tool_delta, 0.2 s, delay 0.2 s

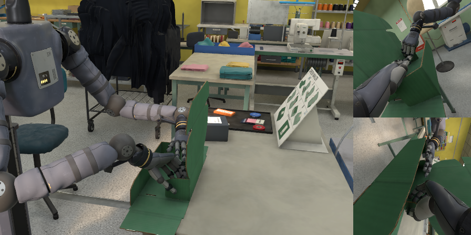R 7 550 912, 61 76 -21, 36 -2 93, 19, tips 15 30 124, 23 65 125, 4 63 125, -13 63 121, -27 66 109. L 15 581 1113, -9 88 -46, -9 46 89, 27, tips 55 -104 74, 26 -141 101, 4 -153 102, -18 -145 98, -40 -122 85. Base. Camera 591, 1 34 94, 100 -2 0

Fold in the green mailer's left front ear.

R474491461498509508532t500484500i498514501m500517500r500517500l500516500 L501508516502502500501t500500500i500497496m500500501r500500500l500500500 B500500500
